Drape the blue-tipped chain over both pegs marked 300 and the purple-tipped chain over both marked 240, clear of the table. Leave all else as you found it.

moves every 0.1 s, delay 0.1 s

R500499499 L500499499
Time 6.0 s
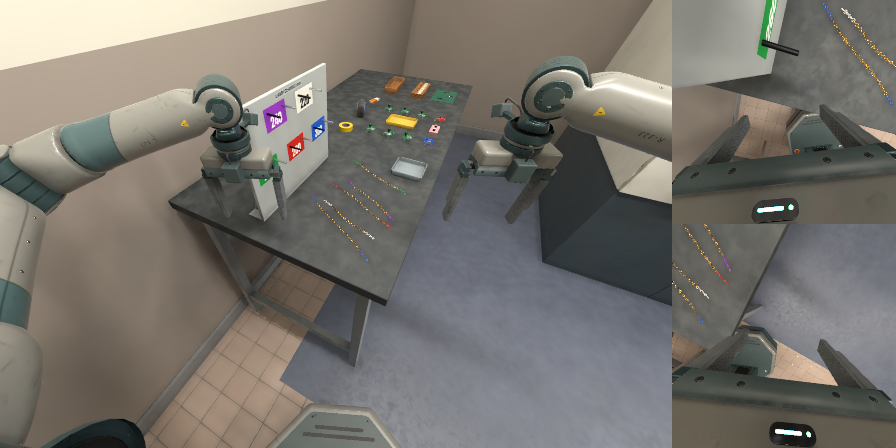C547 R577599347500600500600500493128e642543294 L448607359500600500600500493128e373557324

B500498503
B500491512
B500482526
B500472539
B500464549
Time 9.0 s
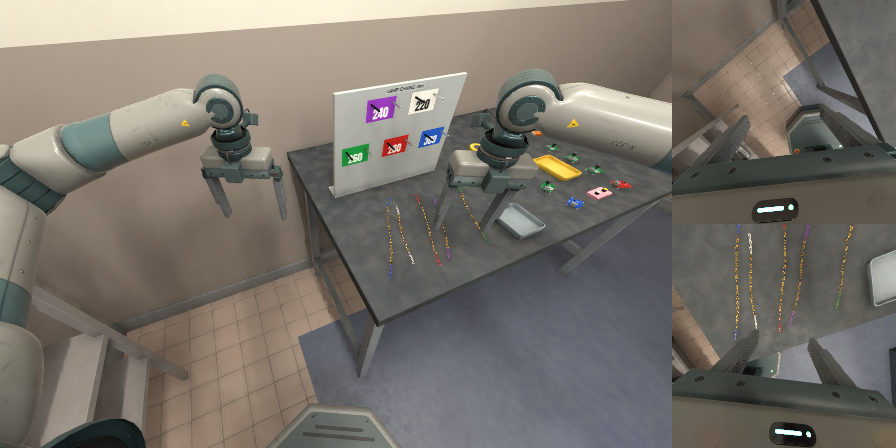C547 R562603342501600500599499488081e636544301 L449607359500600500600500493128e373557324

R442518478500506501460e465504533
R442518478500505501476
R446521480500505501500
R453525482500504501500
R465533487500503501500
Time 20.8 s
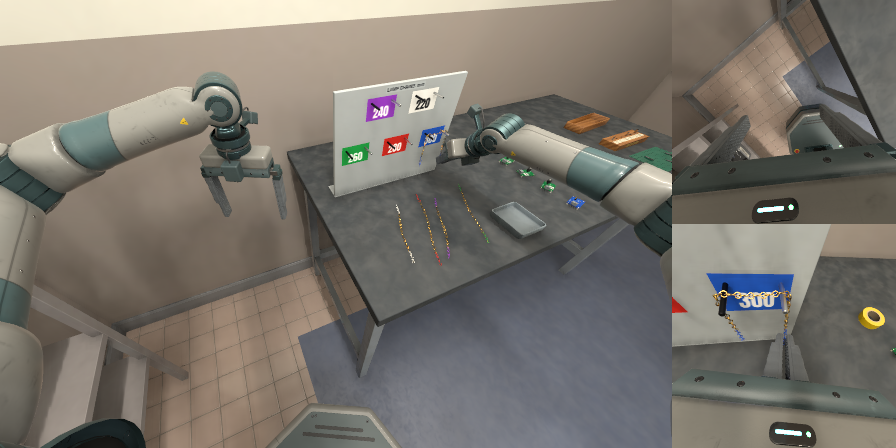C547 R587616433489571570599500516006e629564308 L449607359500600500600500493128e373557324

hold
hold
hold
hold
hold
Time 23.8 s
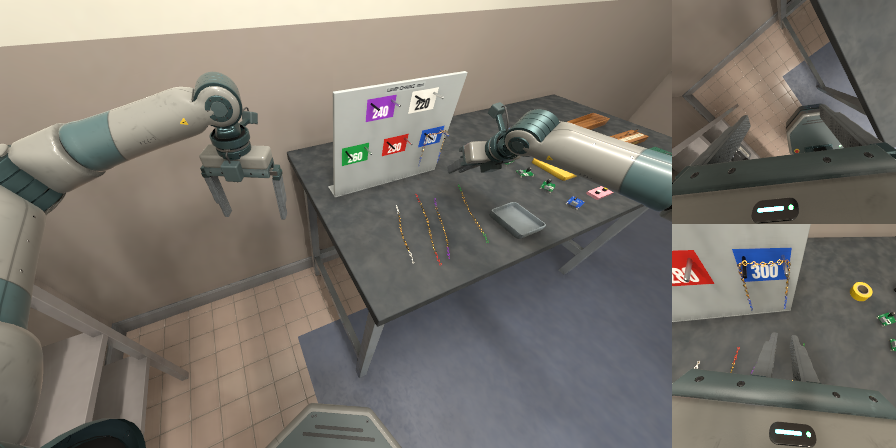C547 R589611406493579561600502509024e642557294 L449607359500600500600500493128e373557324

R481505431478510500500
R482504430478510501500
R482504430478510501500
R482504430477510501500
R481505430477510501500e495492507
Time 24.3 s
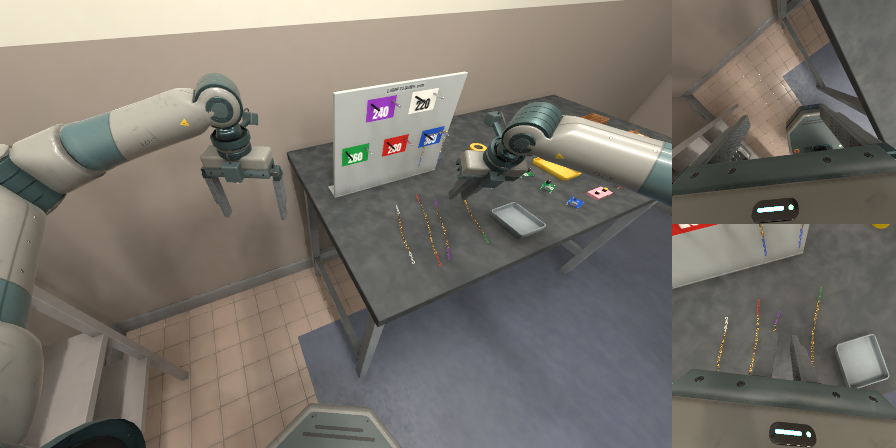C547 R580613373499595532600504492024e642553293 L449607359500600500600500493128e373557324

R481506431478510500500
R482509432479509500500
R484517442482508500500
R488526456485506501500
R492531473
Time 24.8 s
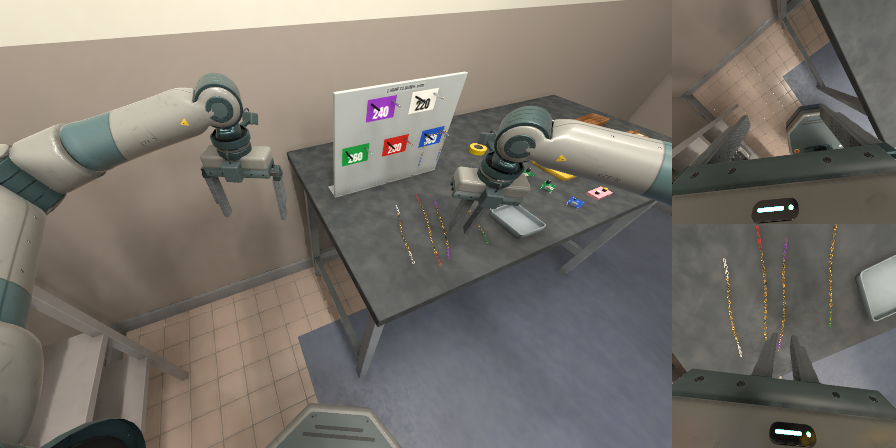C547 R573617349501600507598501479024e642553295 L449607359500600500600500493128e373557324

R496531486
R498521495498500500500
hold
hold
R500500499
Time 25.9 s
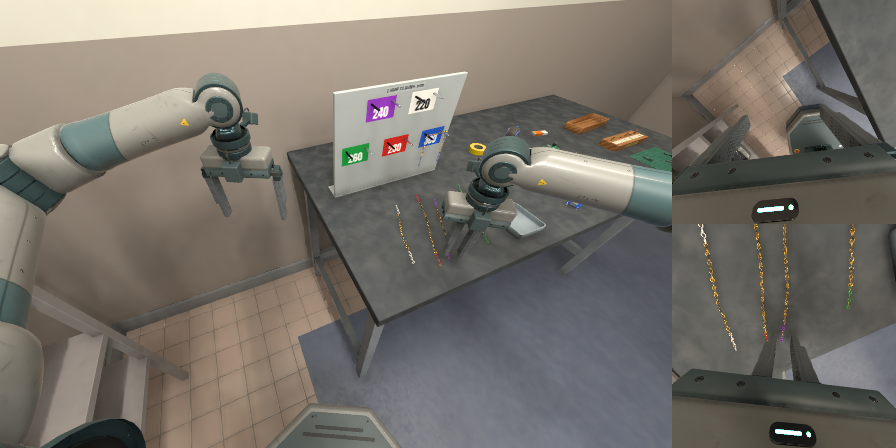C547 R572629344500600500597500477024e641558295 L449607359500600500600500493128e373557324

R500512499
R500508499
hold
R500500499
hold
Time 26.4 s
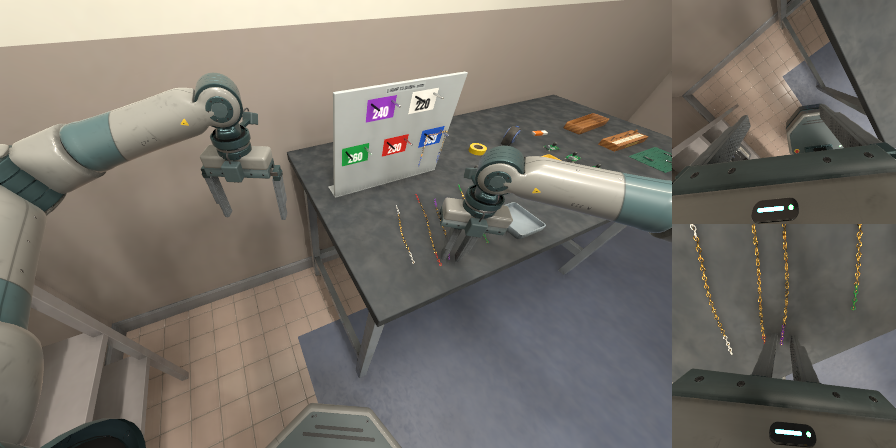C547 R572632344500600500597500477024e641560295 L449607359500600500600500493128e373557324

hold
R500499499500500500476
hold
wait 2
R500495500
R500487502501500500500
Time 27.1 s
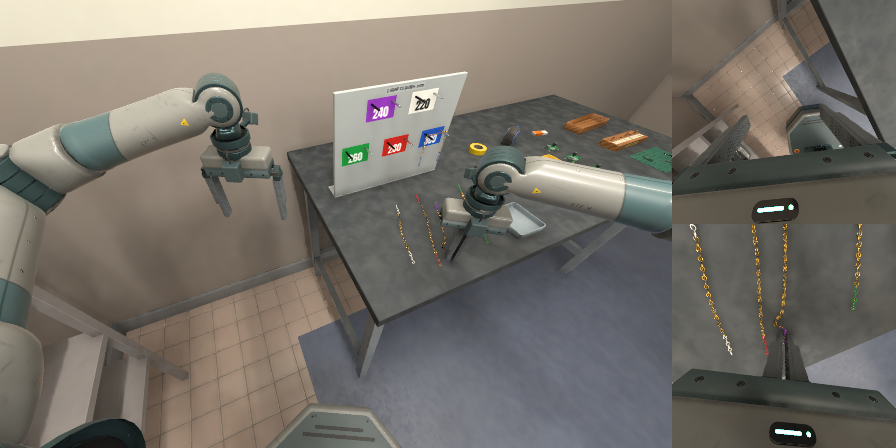C547 R572632344500600500597500477006e641560295 L449607359500600500600500493128e373557324

R501477507503499500500e498487503
R501469513505497500500
R502461521509495500500
R503454529513494500500
R503447535516493500500
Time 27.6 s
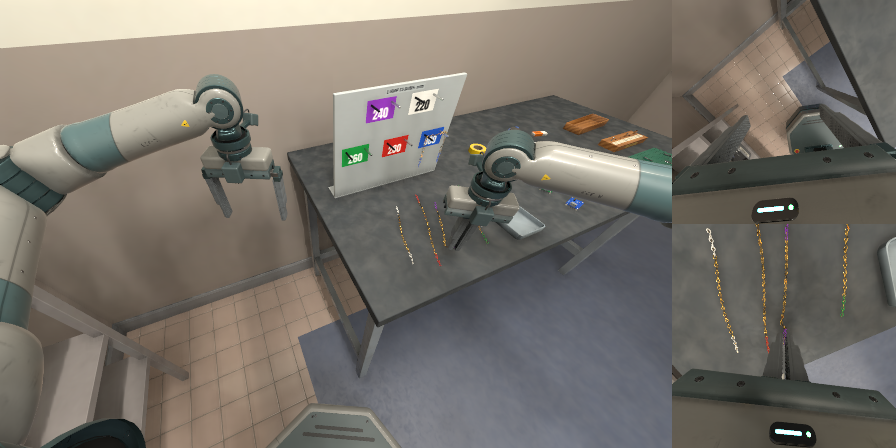C547 R573622350500600507598501481006e642554294 L449608359500600500600500493128e373557324

R504443538518492499500
R504441540519491499500
R504440540519491499500
R502440540519491500500e500481498
R499440540518492500500e497479501
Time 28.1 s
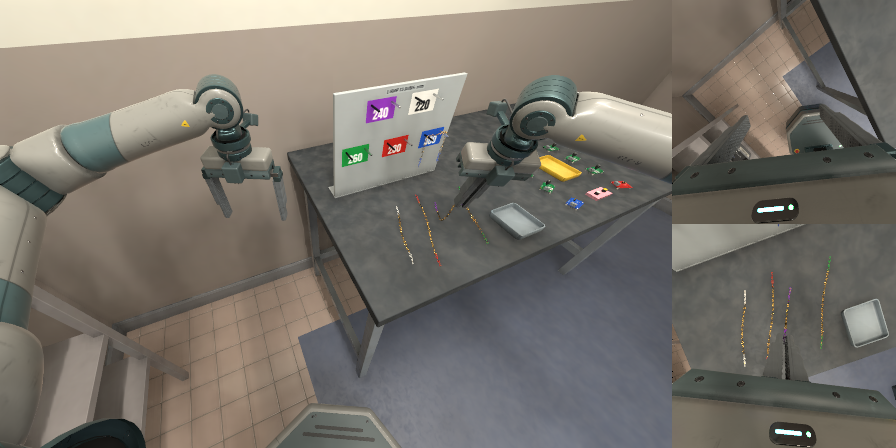C547 R575597367498594533600504494006e642545293 L449608359500600500600500493128e373557324

R493441541518492500500
R486442541517492499500
R478445540516493499500
R471447539515494499500
R466451537514494500500
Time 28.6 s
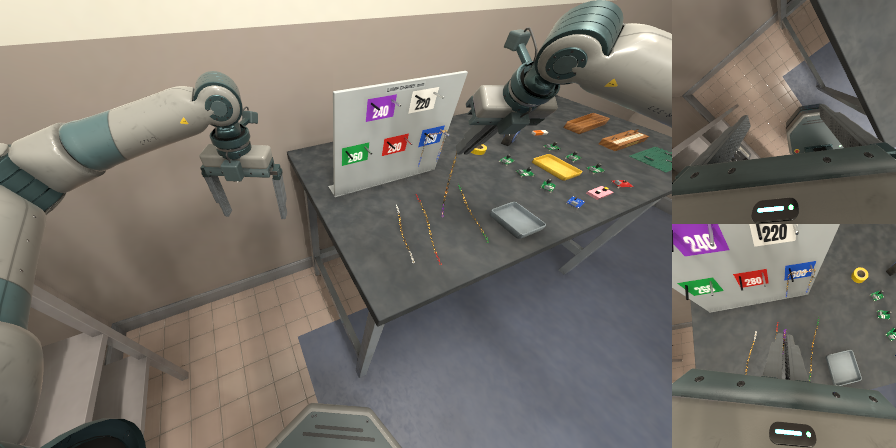C547 R570571385494584554600503507006e637536298 L449606359500600500600500493128e373557324

R464455535513495500500
R465460531511495500500
R469466526509496500500
R475472521508497500500
R481478516506498500500
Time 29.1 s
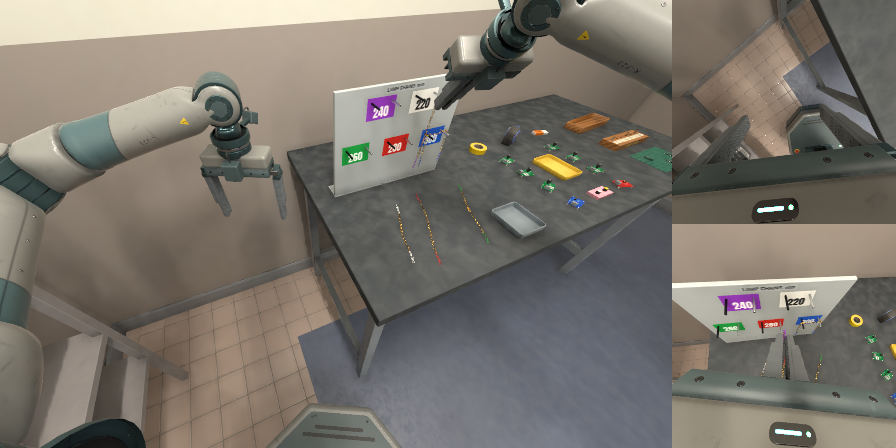C547 R556554400490574566599501514006e627531307 L449607359500600500600500493128e373557324

R487485510504498500500
hold
hold
R500499499
hold
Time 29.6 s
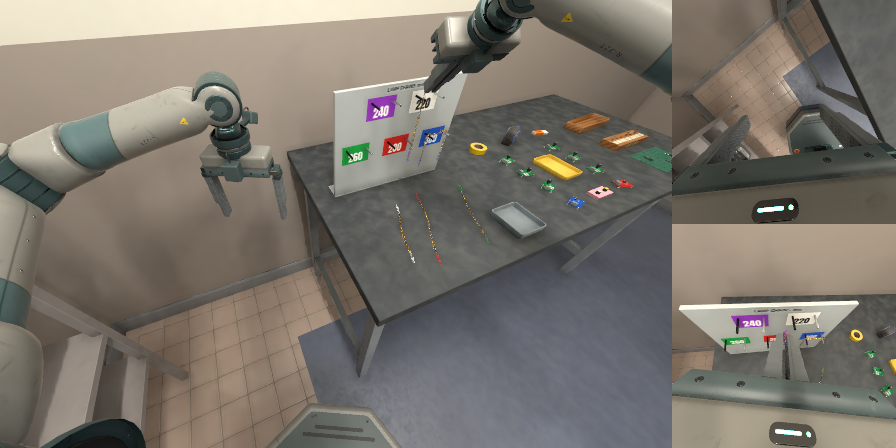C547 R552549403489571570599500516006e624529309 L449607359500600500600500493128e373557324

hold
R496503508
R491506518
R485510527
R480511528
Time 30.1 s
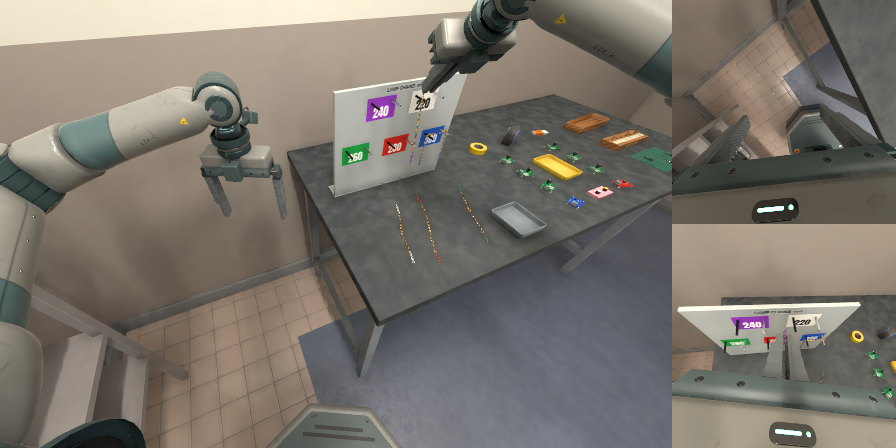C547 R550551407488571569599500517006e621530313 L449606359500600500600500493128e373557324

R472509518
R465505505
R461501493
R461499486
R461499483
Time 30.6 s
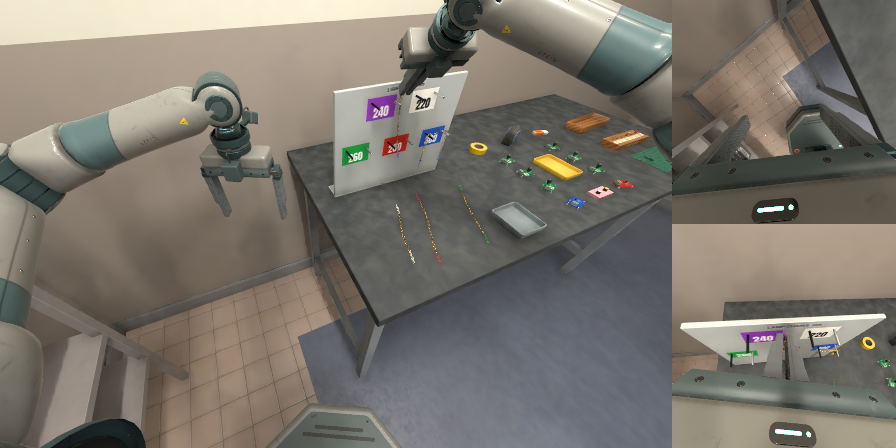C547 R537554412489571570599500516006e611530319 L449607359500600500600500493128e373557324

R461500482
R462503482
R464507483
R471517486
R480526490
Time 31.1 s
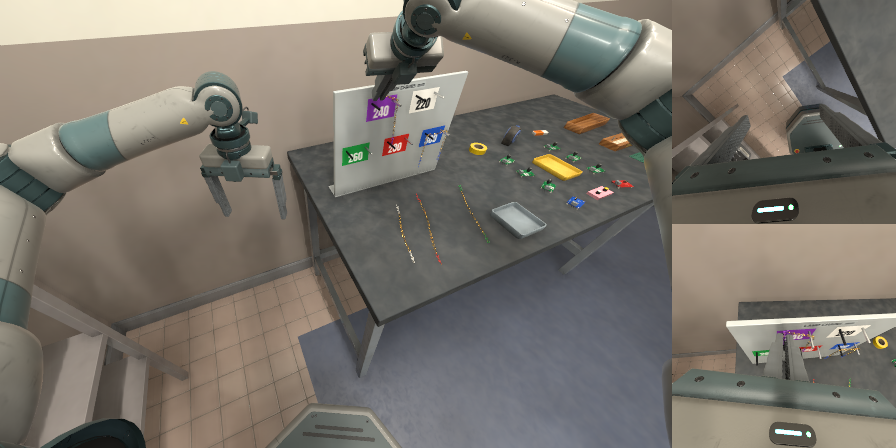C547 R520556406489571570599500516006e602529324 L449607359500600500600500493128e373557324

R490534494
R497537497
R505537500
R510534503
R514529504
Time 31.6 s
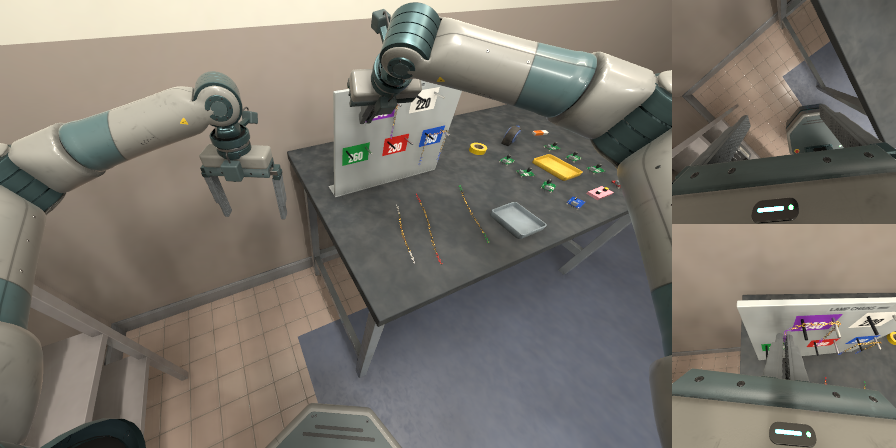C547 R517571404489571570599500516006e603537325 L449607359500600500600500493128e373557324

R515524505
R512515503
hold
hold
hold
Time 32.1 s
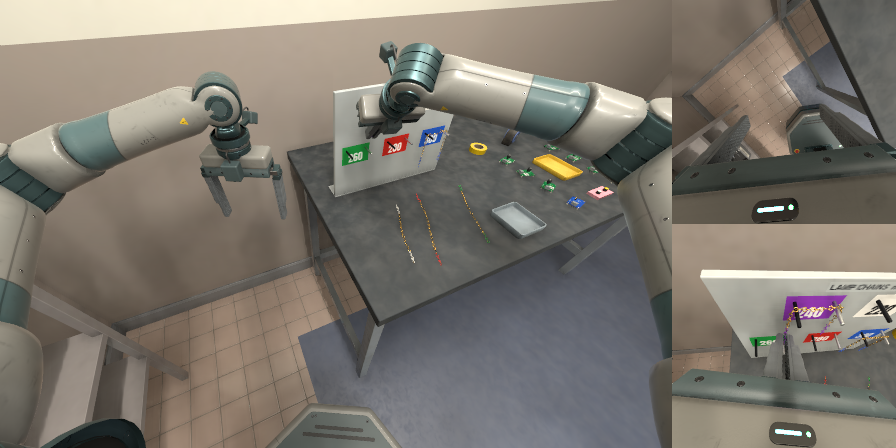C547 R521579406488571570599500517006e606542324 L449607359500600500600500493128e373557324

hold
hold
hold
hold
hold
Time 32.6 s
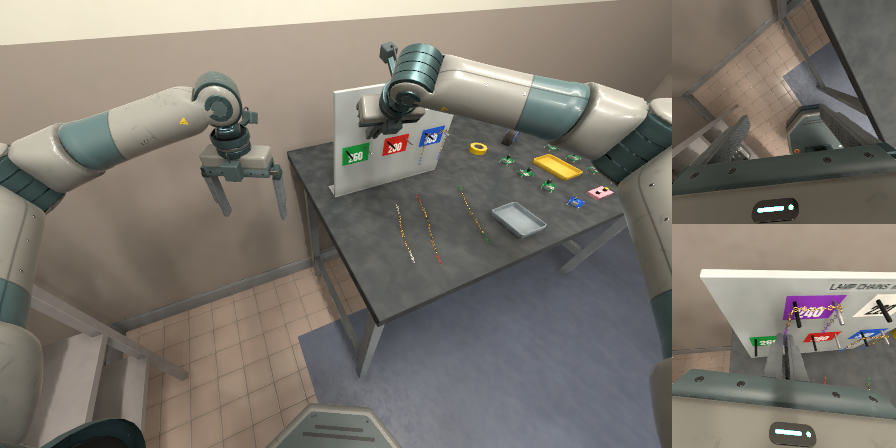C547 R521579406489571569599500516006e606542324 L449607359500600500600500493128e373557324

R501499498501500500540
R501499498501500500540
R501499499500500500540
R501499499500500500531
hold
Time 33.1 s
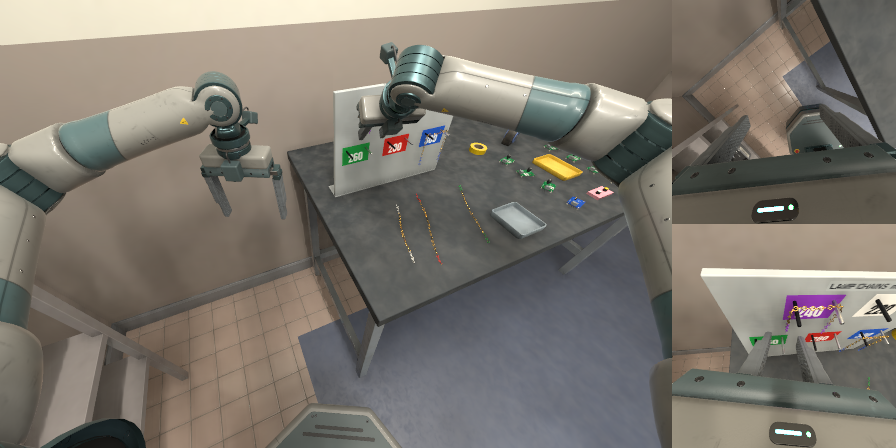C547 R521579406489571570599500516066e606542324 L449607359500600500600500493128e373557324

hold
R502497496
R505493488
R509488478
R515483466
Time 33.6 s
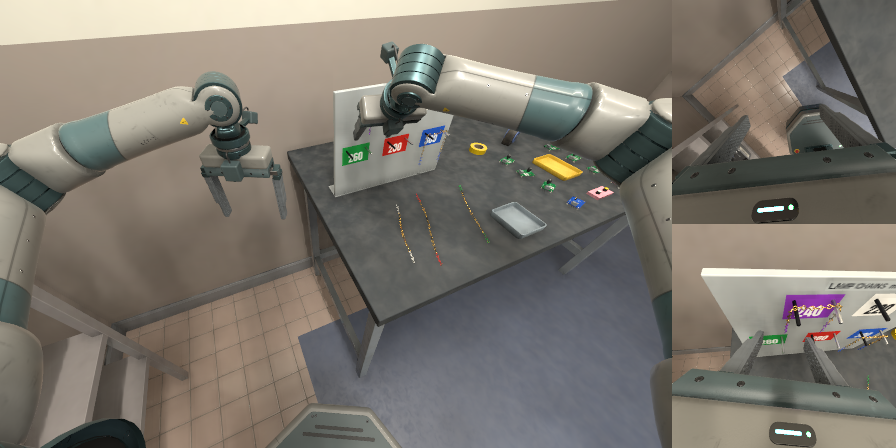C547 R522578404489571570599500517075e608541323 L449607359500600500600500493128e373557324

R518480458
R520477453
R520476452
R520477453
R519479456
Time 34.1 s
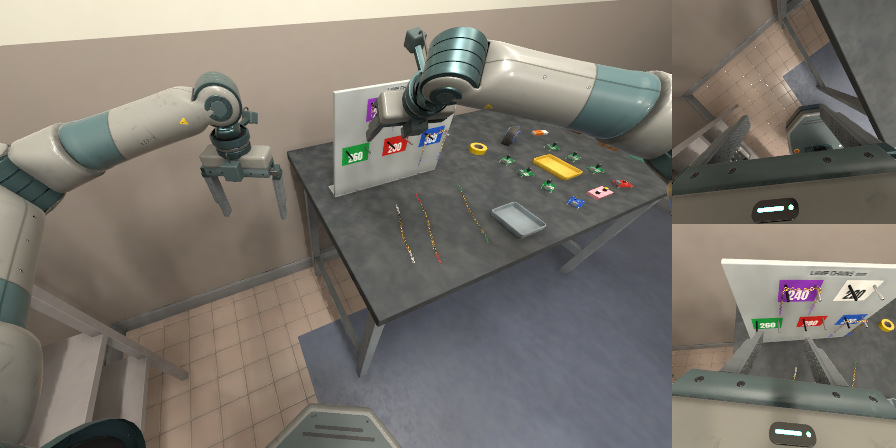C547 R530569386488570570599500517075e619535315 L449607359500600500600500493128e373557324

R515482464
R511487474
R506493485
hold
hold
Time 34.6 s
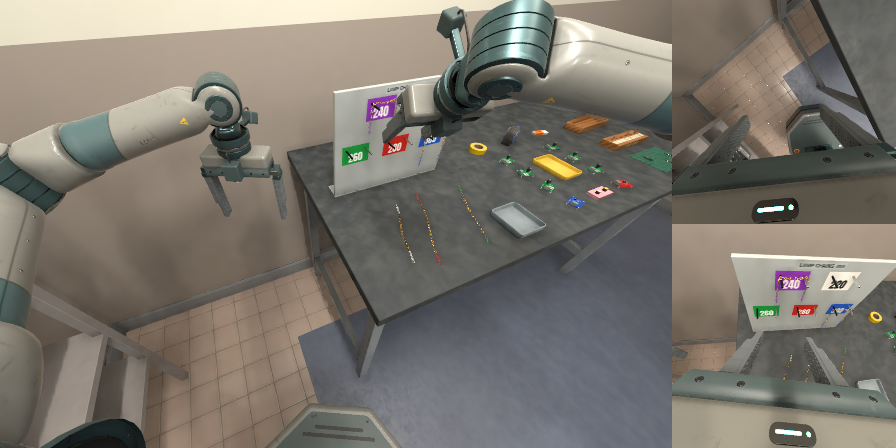C547 R535563374489570570599500517075e624532311 L449607359500600500600500493128e373557324

hold
hold
hold
hold
hold
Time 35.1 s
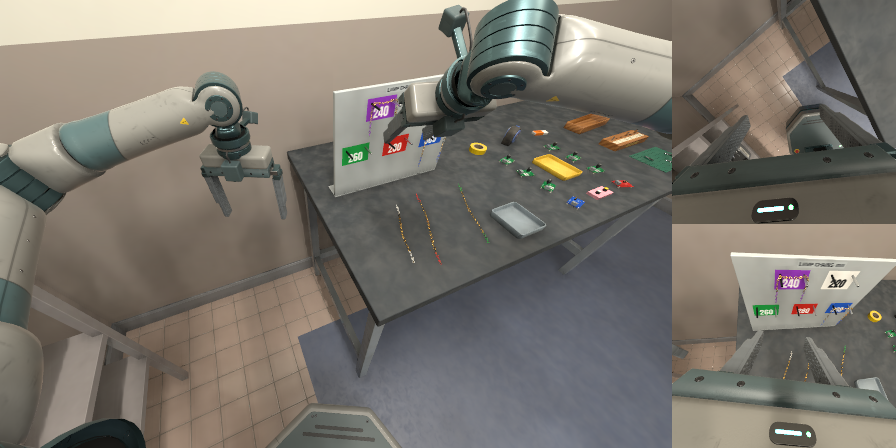C547 R535563374489571570599500516075e624532310 L449607359500600500600500493128e373557324

hold
hold
hold
hold
hold
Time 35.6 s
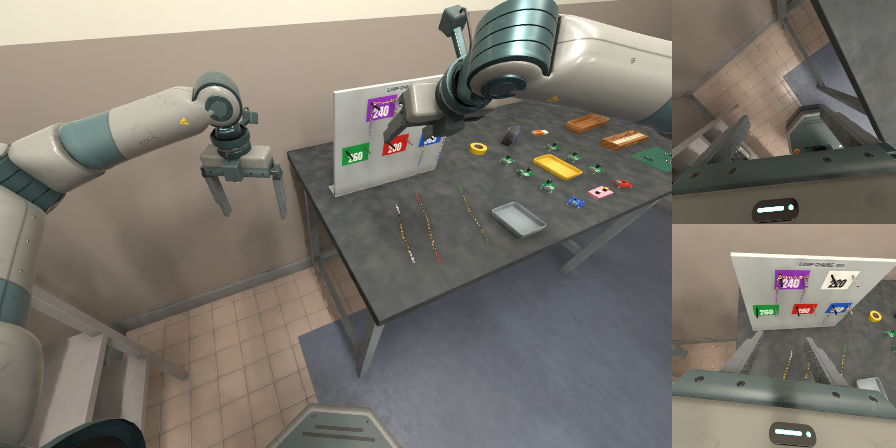C547 R535563374489571570599500516075e624532310 L449607359500600500600500493128e373557324

done
